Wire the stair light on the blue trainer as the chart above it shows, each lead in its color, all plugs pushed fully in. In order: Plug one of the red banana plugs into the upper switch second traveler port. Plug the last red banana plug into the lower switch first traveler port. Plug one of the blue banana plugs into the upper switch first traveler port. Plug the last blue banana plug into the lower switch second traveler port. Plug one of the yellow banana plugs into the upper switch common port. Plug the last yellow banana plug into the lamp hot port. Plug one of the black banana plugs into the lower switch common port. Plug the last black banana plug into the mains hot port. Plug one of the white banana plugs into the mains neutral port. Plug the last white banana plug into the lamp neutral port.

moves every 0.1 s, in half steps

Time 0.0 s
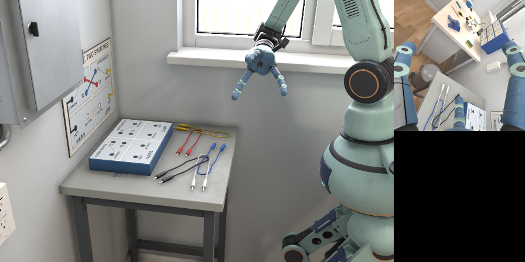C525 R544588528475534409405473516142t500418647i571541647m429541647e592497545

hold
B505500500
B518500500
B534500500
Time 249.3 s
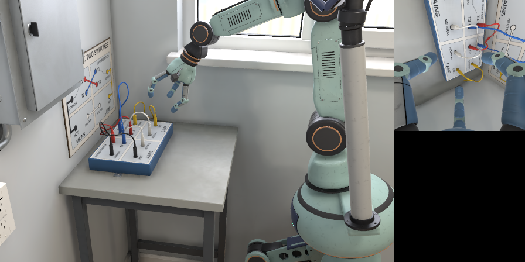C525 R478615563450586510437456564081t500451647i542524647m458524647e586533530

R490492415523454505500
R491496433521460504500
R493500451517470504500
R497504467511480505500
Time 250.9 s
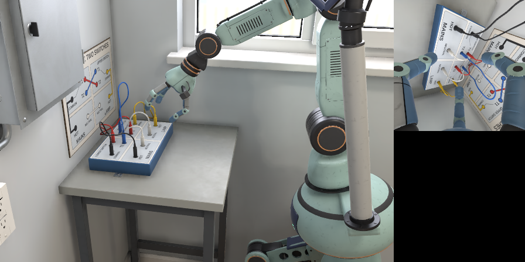C525 R475615545443582508423443530081t500451647i542524647m458524647e591532530

done
